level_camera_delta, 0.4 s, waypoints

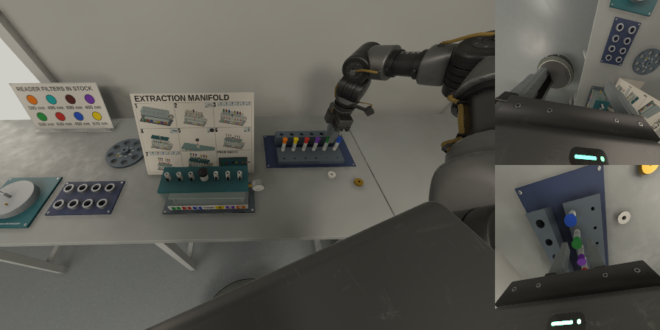R 327 522 553, 0 100 0, 2 0 -100, 32. L -525 241 118, 1 100 0, 3 0 100, 110. Base. Head -21 52. Camera 622, 0 79 62, 100 0 0

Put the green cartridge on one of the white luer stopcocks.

R500524500500500500500 L500500501 B500500500 E501500
